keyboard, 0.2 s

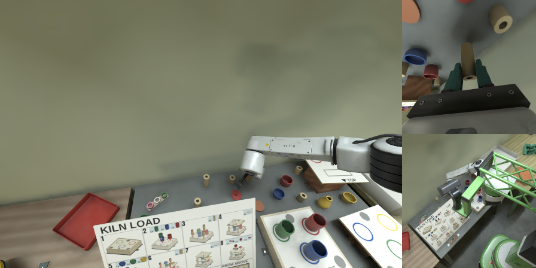R 248 630 423, 28 86 42, -82 0 57, 31. Base. Camera 1483, 0 67 75, 100 0 0

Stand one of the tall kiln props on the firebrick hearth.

> d31 r21 s29 e5 x10
